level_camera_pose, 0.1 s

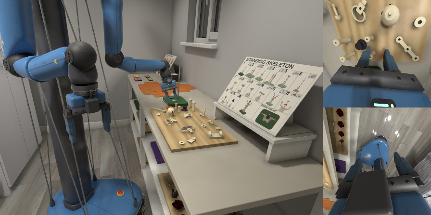R -209 273 502, -1 100 0, -74 0 -67, 94. L 77 379 1144, 27 95 -12, -96 28 5, 39. Base. Camera 466, 1 35 94, 100 -2 0
R448568376499600500426500433094 L519595536527595488404528505039 B500500500

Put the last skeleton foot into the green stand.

L521594530519598489408521532039
